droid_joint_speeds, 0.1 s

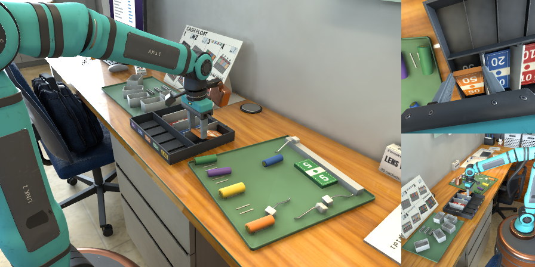R joints -27 -5 119 -1 64 15, 531 235 64, 5 1 -100, -21 98 0, 57. Camera 198 -577 561, 34 80 -50, 92 -39 0

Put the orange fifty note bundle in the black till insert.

[0.00, 0.00, 0.00, 0.00, 0.00, 0.00, 0.57]
